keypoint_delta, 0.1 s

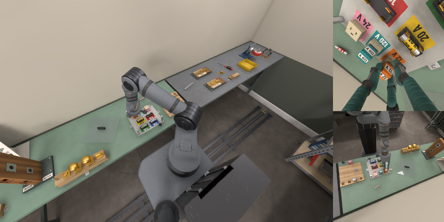R -283 837 557, -24 90 37, 49 45 -75, 33. Base. Camera 882, 0 82 57, 100 0 0

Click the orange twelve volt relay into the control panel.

R499514503518518471487488519 B500500500
